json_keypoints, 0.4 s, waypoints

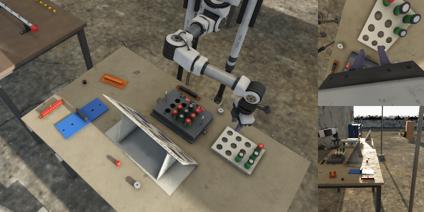R 677 280 933, 0 -1 -100, 87 50 0, 38. Base. Camera 1340 180 1839, -54 -22 -81, -42 91 3
{"arm": {"points": [676.8, 281.3, 1053.1, 651.9, 265.6, 933.3, 701.9, 294.5, 933.0]}, "base": [0.0, 0.0, 0.000]}

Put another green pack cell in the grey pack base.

{"arm": {"points": [687.7, 404.3, 1034.6, 663.3, 389.1, 914.6, 713.3, 418.0, 914.7]}}
